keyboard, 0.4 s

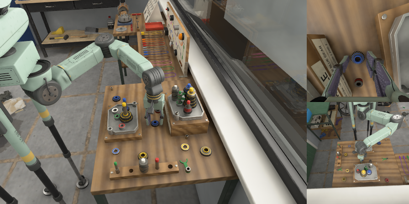R -16 683 672, 0 100 0, -98 0 20, 48. Base. Camera 708, -2 65 76, 100 3 0

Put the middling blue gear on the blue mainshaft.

> f3 x20
